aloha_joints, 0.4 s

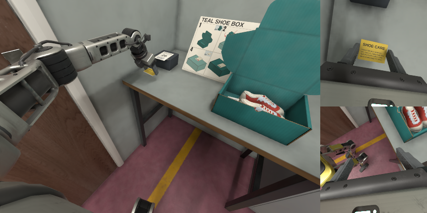R joints -6 72 54 136 -61 103 -6, 268 -288 1052, 31 44 -84, 82 -58 0, 110. L joints 84 32 -83 52 -97 60 -3, 687 250 885, 47 -16 -87, -38 -92 -3, 69. Torso joints 341. Base. Head 17 45. Camera 118 24 1216, 68 21 -71, 29 -96 0
[1.467, 0.556, -1.452, 0.904, -1.685, 1.047, -0.053, 0.63, -0.100, 1.255, 0.939, 2.373, -1.062, 1.793, -0.105, 1.00, 0.341, 0.000, 0.000, 0.000, 0.297, 0.786]

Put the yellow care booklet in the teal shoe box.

[1.617, 0.800, -1.487, 1.378, -1.578, 1.328, -0.193, 0.55, -0.095, 1.265, 0.941, 2.367, -1.054, 1.792, -0.102, 1.00, 0.337, 0.000, 0.000, 0.000, 0.297, 0.786]
